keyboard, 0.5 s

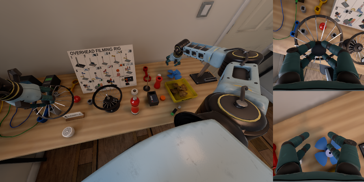R 304 495 653, 9 88 46, 98 0 -19, 46, tips 18 -31 131, 19 31 131, -19 31 131, -19 -31 131. L -399 349 203, -17 93 33, 90 0 44, 13, tips 20 14 129, 19 -15 130, -19 -16 130, -19 16 130. Base. Head -31 54. Camera 1387, 0 81 58, 100 0 0

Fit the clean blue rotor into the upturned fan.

R> d23 f7 s29 x1 L> x13
